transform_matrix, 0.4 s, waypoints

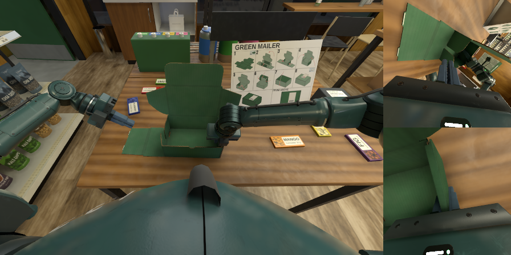R 456 -85 21, 30 1 -95, 2 -100 0, 9. L 449 251 111, 2 -78 -63, 28 -60 75, 3. Base. Head 3 50. Camera 105 5 516, 64 4 -77, 6 -100 0
right matrix: 0.953 0.023 0.301 0.456 0.021 -1.000 0.011 -0.085 0.301 -0.004 -0.954 0.021; gripper: 0.009
left matrix: 0.959 0.282 0.018 0.449 0.191 -0.601 -0.776 0.251 -0.208 0.748 -0.630 0.111; gripper: 0.003
base: 0.000 0.000 0.000
head: 0.057 0.875

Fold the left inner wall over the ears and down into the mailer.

right matrix: 0.951 0.025 0.310 0.457 0.023 -1.000 0.012 -0.087 0.310 -0.004 -0.951 0.016; gripper: 0.000
left matrix: 0.999 0.048 0.014 0.448 0.044 -0.723 -0.689 0.279 -0.023 0.689 -0.725 0.099; gripper: 0.000
head: 0.056 0.874
